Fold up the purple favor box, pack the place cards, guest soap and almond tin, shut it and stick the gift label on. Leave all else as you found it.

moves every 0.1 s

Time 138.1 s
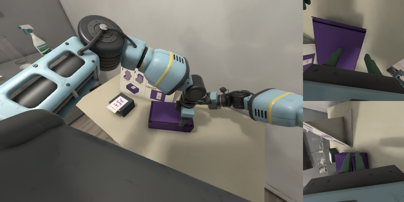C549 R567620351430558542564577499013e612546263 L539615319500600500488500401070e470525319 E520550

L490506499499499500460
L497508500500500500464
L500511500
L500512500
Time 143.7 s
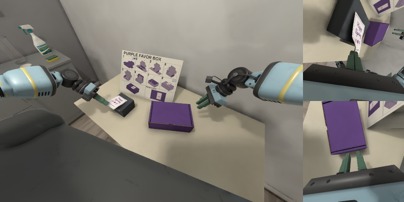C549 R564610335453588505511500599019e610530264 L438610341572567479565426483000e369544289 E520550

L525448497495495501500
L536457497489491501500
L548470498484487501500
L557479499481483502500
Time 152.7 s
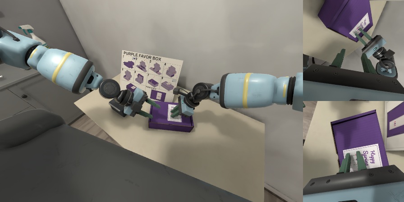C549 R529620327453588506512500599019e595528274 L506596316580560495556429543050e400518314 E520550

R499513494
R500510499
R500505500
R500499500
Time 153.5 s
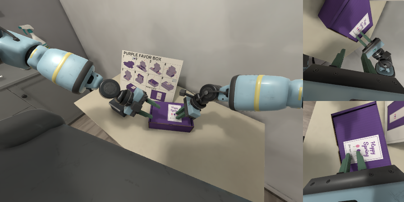C549 R537620325453588506512500599019e600528271 L506596316580560495556429543050e400518314 E520550

R508513499
R500510501
R499505500
R499499500
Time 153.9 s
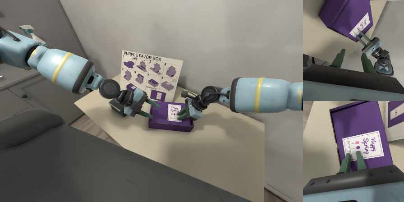C549 R538622325453588506512500599019e602530270 L506597316580560495556429543050e401518314 E520550

R502490499499500500515
R514474494
R528463487500500500528
R540467482e534481467
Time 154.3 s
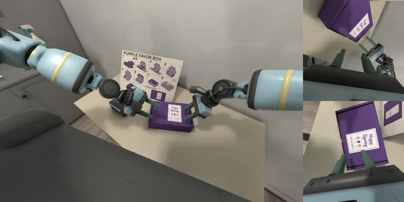C549 R547610321453588506512500599047e607523265 L506596316580560495556429543050e400518314 E520550

R546475481500500500513e538493463
R549480482e537504463
R546484484e532506464
R528491490
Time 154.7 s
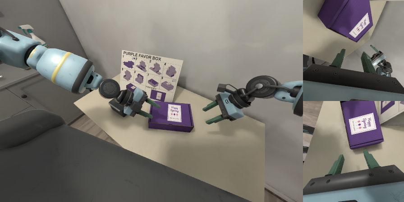C549 R567602314453588506513500599060e623522248 L506596316580560495556429543050e400518313 E520550

R509497497
hold
hold
hold
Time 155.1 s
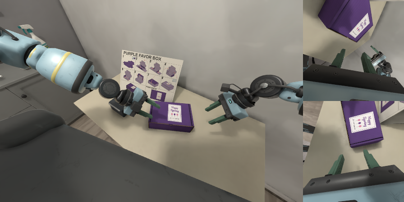C549 R567602313453588506512500599060e624522246 L506596316580560495556429543050e400518313 E520550

hold
hold
R500501500
hold
R501500500
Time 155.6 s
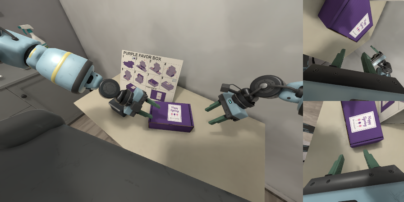C549 R567602313453588506512500599060e624522246 L506596316580560495556429543050e400518313 E520550

hold
hold
hold
hold
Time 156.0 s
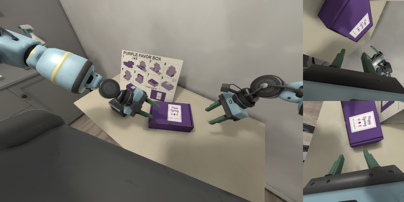C549 R567602313453588506512500599060e624522246 L506596316580560495556429543050e400518313 E520550

hold
hold
hold
hold
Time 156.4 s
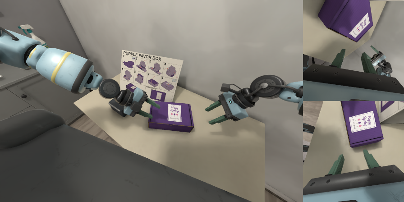C549 R567602313453588506512500599060e624522246 L506596316580560495556429543050e400518313 E520550

done
